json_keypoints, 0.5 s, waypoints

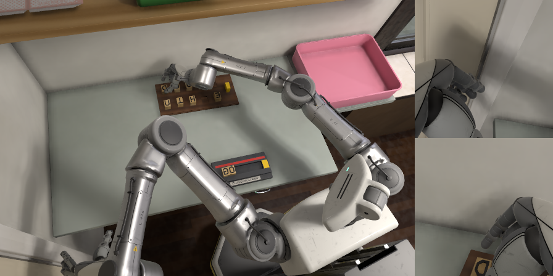R 797 238 64, 11 57 -82, 98 -19 0, 27, tips 14 21 134, 16 81 136, 7 47 80, -11 44 71. L 268 654 236, 74 4 -67, 13 -99 8, 104, tips 9 10 133, 25 -112 135, 6 -113 135, -11 -113 131. Base. Camera 69 463 1137, 37 -24 -90, -41 -91 7
{"right": {"points": [784.3, 170.3, 162.2, 774.5, 242.9, 64.3, 820.5, 233.8, 64.2], "thumb": [13.7, 20.9, 133.9], "index": [16.4, 80.9, 135.6], "middle": [7.1, 47.2, 80.1], "ring": [-10.7, 43.6, 71.4]}, "left": {"points": [179.3, 649.4, 316.4, 276.5, 593.4, 241.3, 260.2, 715.6, 230.9], "thumb": [8.8, 9.9, 133.1], "index": [24.9, -112.5, 134.9], "middle": [6.5, -112.6, 135.3], "ring": [-11.4, -113.2, 131.3]}, "base": [0.0, 0.0, 0.000]}

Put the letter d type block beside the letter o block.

{"right": {"points": [789.5, 169.6, 140.2, 779.8, 242.1, 42.2, 825.6, 233.1, 42.2], "thumb": [13.6, 21.1, 133.9], "index": [16.4, 80.7, 135.6], "middle": [7.1, 47.2, 80.2], "ring": [-10.7, 43.6, 71.5]}, "left": {"points": [179.3, 649.3, 316.5, 276.4, 593.3, 241.3, 260.1, 715.5, 231.1]}}
